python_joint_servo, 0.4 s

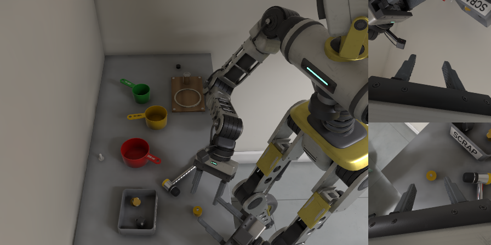R joints 27 18 -53 117 17 -85 -149, 418 -3 61, 49 29 -82, 51 -86 0, 60. L joints 22 46 -44 93 -16 42 -95, 464 97 161, 33 -93 17, 91 27 -32, 57. Torso joints 403. Base. Camera 749 478 991, -33 -59 -73, -88 48 0
right.servo_j([0.476, 0.322, -0.933, 2.037, 0.301, -1.491, -2.602])
right.gripper.move(0.060)
left.servo_j([0.389, 0.799, -0.763, 1.626, -0.284, 0.741, -1.665])
left.gripper.move(0.057)
torso.move(0.403)
base.move(0.000, 0.000, 0.000)

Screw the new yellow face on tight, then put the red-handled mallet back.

right.servo_j([0.476, 0.317, -0.941, 1.982, 0.296, -1.440, -2.611])
right.gripper.move(0.042)
left.servo_j([0.389, 0.800, -0.763, 1.627, -0.285, 0.741, -1.667])
